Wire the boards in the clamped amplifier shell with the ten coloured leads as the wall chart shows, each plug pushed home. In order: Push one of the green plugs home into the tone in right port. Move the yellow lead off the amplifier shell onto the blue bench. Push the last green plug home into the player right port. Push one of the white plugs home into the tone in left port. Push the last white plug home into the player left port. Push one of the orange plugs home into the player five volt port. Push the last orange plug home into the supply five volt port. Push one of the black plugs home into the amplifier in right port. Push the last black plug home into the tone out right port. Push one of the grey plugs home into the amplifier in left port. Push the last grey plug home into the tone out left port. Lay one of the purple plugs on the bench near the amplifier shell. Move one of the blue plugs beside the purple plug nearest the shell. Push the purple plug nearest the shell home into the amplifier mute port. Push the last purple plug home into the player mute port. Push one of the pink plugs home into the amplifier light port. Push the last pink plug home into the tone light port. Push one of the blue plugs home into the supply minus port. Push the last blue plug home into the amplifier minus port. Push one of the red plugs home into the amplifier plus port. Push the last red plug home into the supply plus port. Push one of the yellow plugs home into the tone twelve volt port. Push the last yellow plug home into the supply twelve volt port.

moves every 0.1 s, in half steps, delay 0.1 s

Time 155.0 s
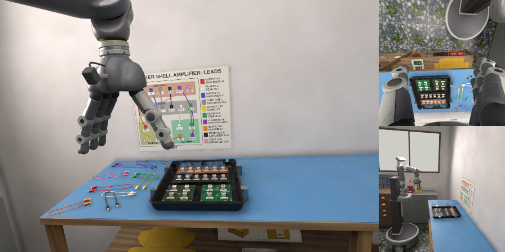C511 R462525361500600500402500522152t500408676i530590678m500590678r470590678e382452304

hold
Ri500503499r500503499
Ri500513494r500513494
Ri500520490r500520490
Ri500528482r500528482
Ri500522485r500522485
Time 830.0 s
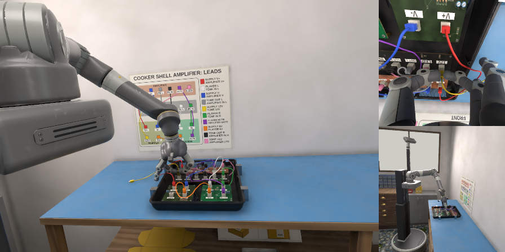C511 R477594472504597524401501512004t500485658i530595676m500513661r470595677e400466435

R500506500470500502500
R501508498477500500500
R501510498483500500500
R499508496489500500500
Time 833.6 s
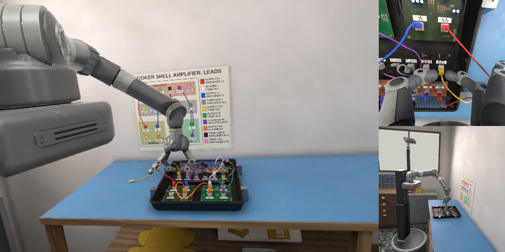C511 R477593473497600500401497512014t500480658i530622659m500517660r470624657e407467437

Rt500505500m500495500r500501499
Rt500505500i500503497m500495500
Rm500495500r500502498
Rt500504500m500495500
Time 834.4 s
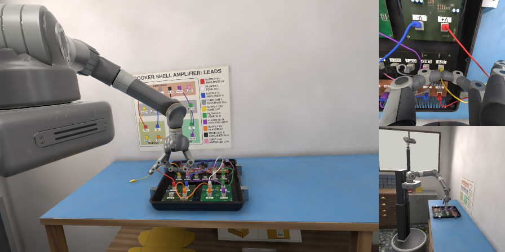C511 R477593473497600500401497512000t500488659i530621661m500507661r470621660e407467437

R498510499t500506496i500502498m500490494r500502498
R498514499t500512492i500499501m500481487r500499501
R500516500t500516489i500495504m500474481r500495504
R500516500i500493505r500493506
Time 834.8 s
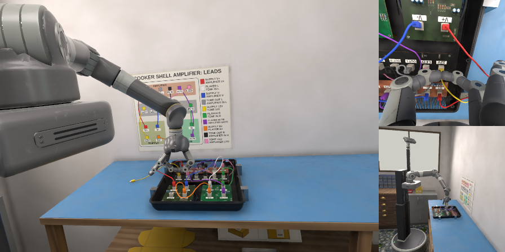C511 R477594473497600500401497512000t500489657i530619662m500507659r470619662e407468437

R498518499i500492506r500492506
Ri500492505r500493505
Ri500492505m500474483r500495503
hold
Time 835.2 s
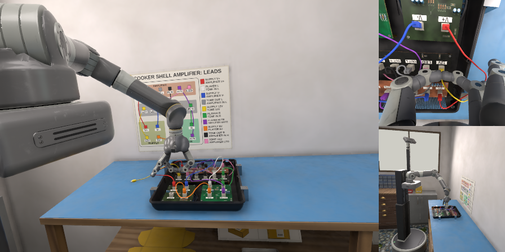C511 R477594473497600500401497512000t500489657i530609669m500507659r470608670e407468437

Ri500493504r500501499
Ri500493504
hold
R498516499m500475483r500506496
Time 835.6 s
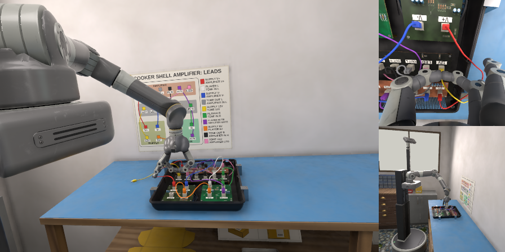C511 R477594473497600500401497512000t500489657i530601674m500507659r470603673e407468437

R498506499t500510494i500505497m500482489r500510494
R498498499500500500500t500500498i500515491m500497497r500517488
R500498500t500493501i500520486m500509501r500513491
Rt500492501i500519486m500511501r500514489
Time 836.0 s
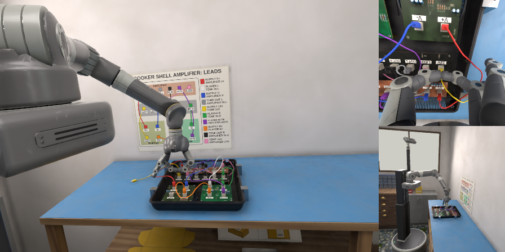C511 R477593473497600500401497512000t500488657i530609669m500507659r470614666e406467437

R503494499t500492501m500512502r500507494
R503490497499500496500t500493501i500509492m500506501r500506494
R502480494498500487500i500504496m500501500
R501470490497500478500t500499500r500502498
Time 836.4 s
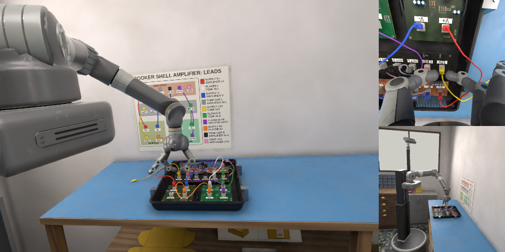C511 R478592473500600500401500512015t500480658i530623658m500518660r470623658e405467436

R504460489495500466500t500501500i500503497
R505452487493500453500t500502500m500499500e381532452
R504444489492500444500e368560437
R501440492491500440500
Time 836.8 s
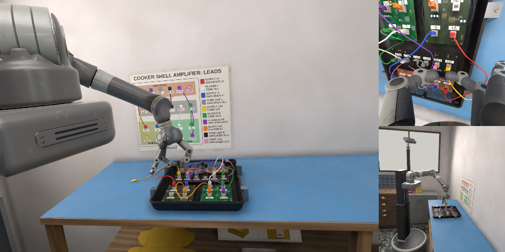C511 R479582470528596497405529512014t500480658i530622659m500517660r470625657e387469430

R499440497493502449500
R492444504494506464500
R480454508495516485500
R468470512496526505500
